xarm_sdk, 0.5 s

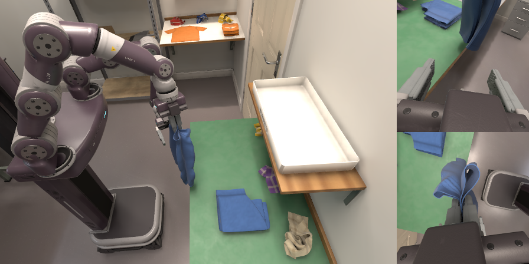R 473 -102 1100, 8 -20 -98, -93 -37 0, 8. L 422 54 873, 35 -86 -37, -93 -37 -1, 90. Base. Camera 556 -645 1653, -1 68 -73, 100 -6 -7
right.set_servo_cartesian([472.8, -102.2, 1100.2, -179.8, -12.4, -68.1])
right.set_gripper_position(69)
left.set_servo_cartesian([421.8, 54.5, 873.4, -178.9, -68.0, -69.2])
left.set_gripper_position(815)
base.move(0.0, 0.0, 0.0)

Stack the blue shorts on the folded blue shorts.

right.set_servo_cartesian([472.7, -101.7, 1100.6, -179.8, -12.4, -68.2])
right.set_gripper_position(50)
left.set_servo_cartesian([429.4, 24.7, 873.4, -178.9, -68.6, -69.7])
left.set_gripper_position(788)
base.move(-0.2, 0.0, 0.0)
